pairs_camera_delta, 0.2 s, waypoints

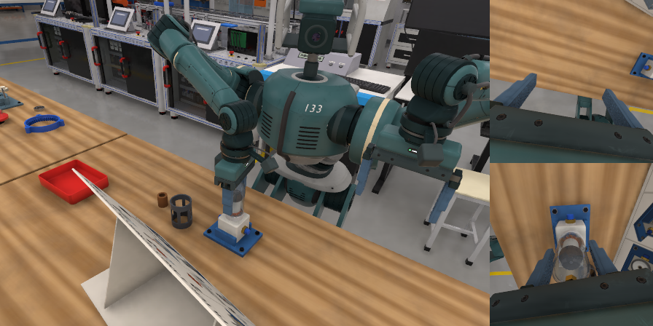R -25 88 721, -6 85 52, -41 46 -79, 56. L 259 64 533, -6 85 52, -83 -33 46, 110. Base. Camera 560, 6 -85 -52

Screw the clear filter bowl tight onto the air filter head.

R: position x=+1 y=-1 z=+1 rotation rx=+0.3 ry=-4.7 rz=-2.9 | L: position x=+0 y=+0 z=+0 | base forward=+0 left=+0 turn_left=+0.0
